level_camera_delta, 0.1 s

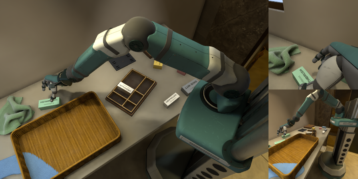R -414 779 483, -44 81 -38, -66 0 75, 43, tips 16 7 124, 15 86 125, 6 44 74. Base. Camera 1704, 0 84 55, 100 0 0

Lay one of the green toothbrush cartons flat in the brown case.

R484532498497502503501t500500500i500500500m500500500 B500500500
